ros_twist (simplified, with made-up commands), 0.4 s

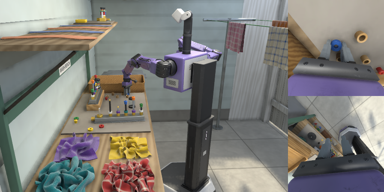R 382 -430 272, 0 0 -100, -95 -32 0, 33. L 627 68 24, 1 -1 -100, -19 98 -1, 32. Base. Camera -924 1494 749, 64 -69 -33, -73 -68 0

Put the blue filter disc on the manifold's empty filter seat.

right_twist: {linear: {x: 0.000, y: 0.000, z: 0.000}, angular: {x: 0.00, y: 0.00, z: 0.00}}
right_gripper: {position: 0.033}
left_twist: {linear: {x: -0.027, y: 0.056, z: 0.089}, angular: {x: 0.01, y: -0.01, z: 0.19}}
left_gripper: {position: 0.000}
cmd_vel: {linear: {x: 0.000, y: 0.000}, angular: {z: 0.000}}
